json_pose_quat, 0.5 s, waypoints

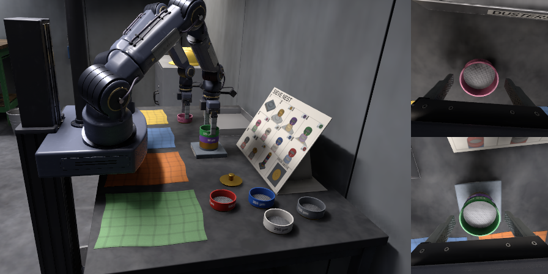R 438 105 112, 0 0 -100, 1 -100 0, 99. L 402 500 46, 0 0 -100, 0 -100 0, 102. Base. Camera 133 -1077 552, 22 90 -37, 97 -22 5
{"right": {"position": [0.438, 0.105, 0.112], "rotation": [0.002, -1.000, -0.004, -0.002], "gripper": 0.099}, "left": {"position": [0.402, 0.500, 0.046], "rotation": [0.002, 1.000, 0.000, 0.001], "gripper": 0.102}, "base": [0.000, 0.000, 0.000]}

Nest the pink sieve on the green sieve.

{"right": {"position": [0.439, 0.104, 0.139], "rotation": [0.000, -1.000, 0.000, 0.001]}, "left": {"position": [0.402, 0.500, 0.023], "rotation": [0.000, 1.000, 0.000, 0.000]}}
